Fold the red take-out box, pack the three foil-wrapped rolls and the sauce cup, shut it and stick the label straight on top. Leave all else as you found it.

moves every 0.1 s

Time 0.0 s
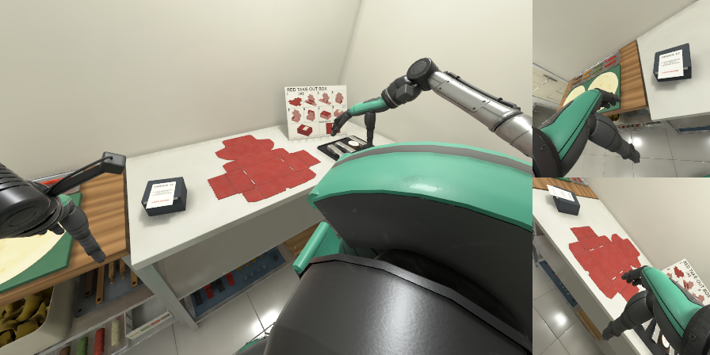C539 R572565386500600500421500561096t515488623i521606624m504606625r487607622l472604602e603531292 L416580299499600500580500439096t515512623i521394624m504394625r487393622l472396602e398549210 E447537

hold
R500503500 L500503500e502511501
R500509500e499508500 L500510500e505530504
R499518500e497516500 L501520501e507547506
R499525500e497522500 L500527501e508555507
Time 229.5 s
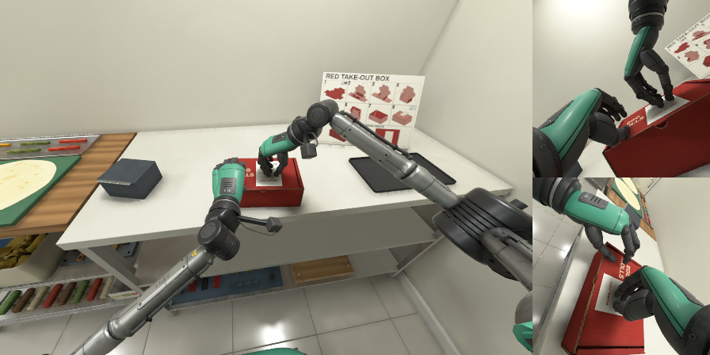C542 R506586354504599512403501523005t515537624i522557626m504557625r488558621l472559610e589560293 L481585347497561579503579439016t515468624i521437625m504436625r488437621l472434609e419597243 E492535

R502503484 Lt500506501
R501503486
R501502489 L500500500
R501499493i500502501 L500497500t499506501
R501494497 L500493500t499510501i500497500m500497500r500496500l500497500
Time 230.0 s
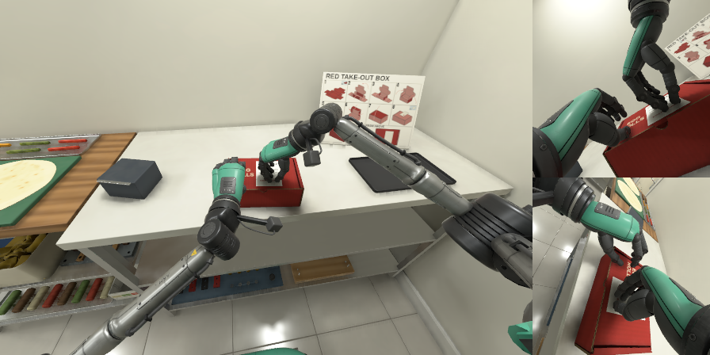C542 R506586348504599511403501523006t515537624i521558626m504557625r488558621l472559610e592561290 L481584347497561579503579439019t515471625i521437625m504436625r488437621l472434609e419597243 E492535

R500487499 L498486500t500515501i500491500m500492501r500491500l500491500
R501481500t500497500i500502499m500503500r500503500l500503500 L494480499499500500500t500516500i500486500m500486501r500489500l500487500
R508478499499503501500t500491500i500507499m500509500r500509500l501507500 L486476498498500499500t501510499i500487500m500487500r500488500l500487500
R517478499498506503500t500486500i500513499m500514500r500513500l499513500 L478476499497500497500t500504499r500491500e483489505
R530482498496511506500t500485500i500514500m500514500r500511500l500511500 L468478500494500495500
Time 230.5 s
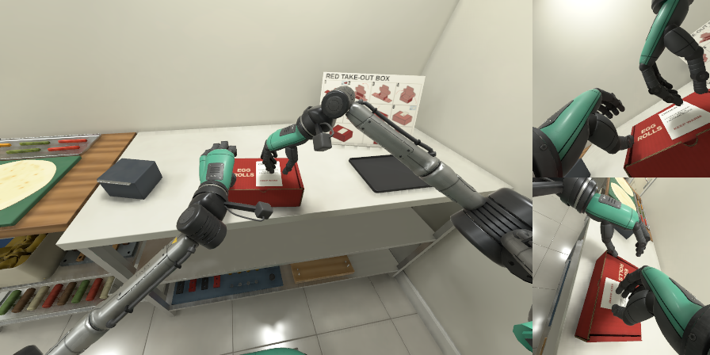C542 R511577348502600510404499528026t515527624i521567625m504568625r488568621l472569610e594558290 L474574347499564577505577436050t515487624i521422625m504421625r488421622l473419610e415595245 E492535

R541487498495516508500t500490500r500510500l500510500 L461481500491501494500t500499500
R549492497494519509500l500506499 L457483500490501493500
R552493497494519510500e540487463 L458484500491501493500
R551493496493519510500e538482461 L465487499492500495500
R548493497494518509500 L474491499494500496500
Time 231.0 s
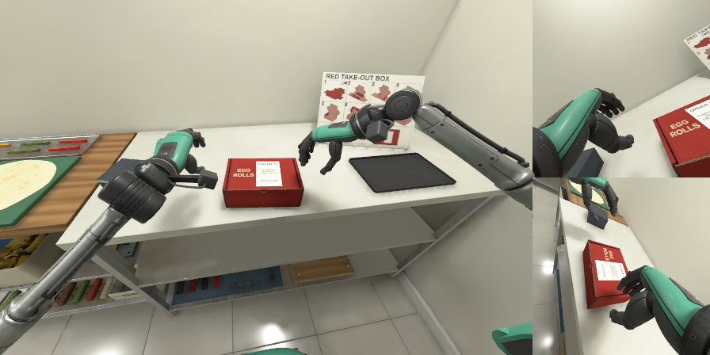C542 R535572346486599501419488558040t515519624i521574625m504574625r488575621l472577609e612553274 L455567346507575566511565425050t515486624i521421625m504421625r488420622l473418610e401586243 E492535

R538495497495515507500 L487495500
R528496498496511505500 L495498500
R514498499498506503500
R505499500
hold
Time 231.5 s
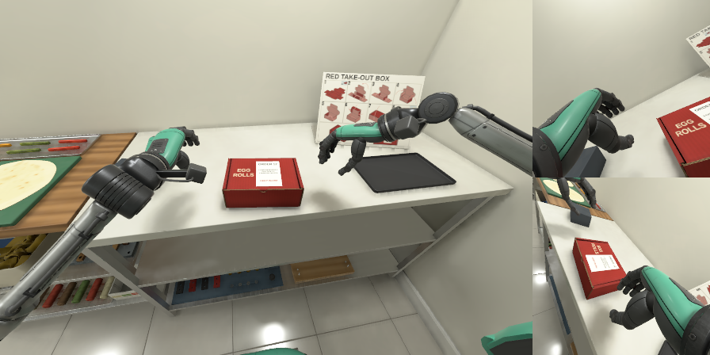C542 R544571345480598499429486569040t515519624i521574625m504574625r488575621l472577609e620546264 L453566346508576565512564424050t515486624i521421625m504421625r488420622l473418610e398585243 E492535

hold
hold
hold
hold
hold
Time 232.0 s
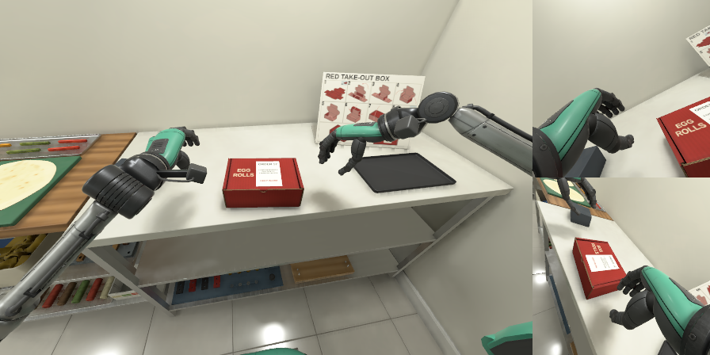C542 R544571345480598499429486569040t515519624i521574625m504574625r488575621l472577609e620546264 L453566346508576565512564424050t515486624i521421625m504421625r488420622l473418610e399585243 E492535

hold
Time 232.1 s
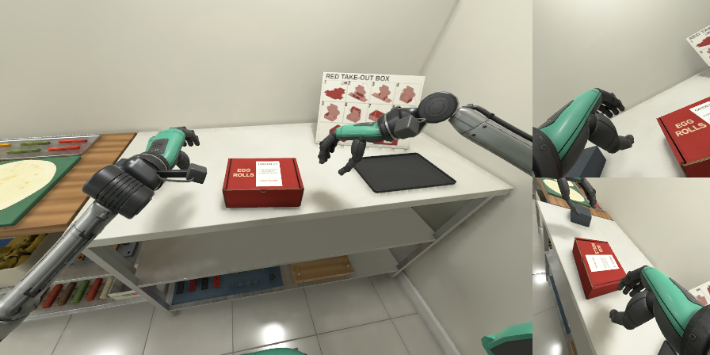C542 R544571345480598499429486569040t515519624i521574625m504574625r488575621l472577609e620546264 L453566346508576565512564424050t515486624i521421625m504421625r488420622l473418610e399585243 E492535

hold
hold
hold
L500500500
hold
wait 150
done
